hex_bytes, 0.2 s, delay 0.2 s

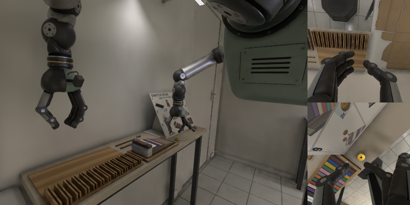R 144 281 863, -1 100 -1, 99 1 14, 34, tips 0 -32 145, 23 98 133, 0 20 145, -23 100 132. L -248 125 416, 1 100 0, -63 0 -78, 21, tips 0 20 144, 23 -19 147, 0 -19 147, -23 -18 146. Base. Camera 1166, 1 14 99, 100 -5 0

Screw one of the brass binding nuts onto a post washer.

80A81784E7FB7F97D2C2D8007EA8028007FF7FB8007FD80C80080380A800800800800800800D42800800800800800800800800800800800800800800800
